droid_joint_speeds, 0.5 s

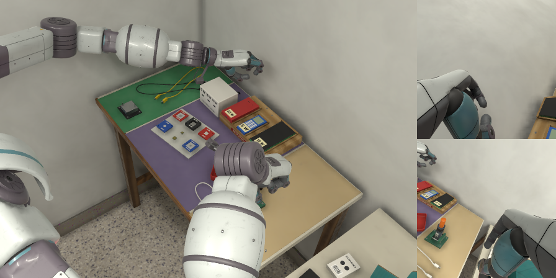R joints 44 74 -26 126 -121 77 -137, 579 -382 344, 0 0 -100, 100 0 0, 13, tips 21 34 153, 23 82 154, 9 54 93. L joints 76 36 -79 73 19 -11 43, 956 114 216, 60 -18 -78, -62 51 -60, 7, tips 24 -38 133, 27 -77 135, 8 -54 93. Torso joints 552. Base. Camera 87 -815 1234, 40 55 -74, 82 -58 1

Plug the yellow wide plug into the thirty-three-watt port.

[0.00, 0.00, 0.00, 0.00, 0.00, 0.00, 0.00, 0.89, 0.000, 0.000, 0.000, 0.000, 0.000, 0.000, 0.000, 0.000, 0.000, 0.29, 0.00, -0.58, -0.33, -0.49, 0.95, 0.36, 0.95, 0.000, 0.000, 0.000, 0.000, 0.000, 0.000, 0.000, 0.000, 0.000, -0.001, 0.000, 0.000, 0.000]
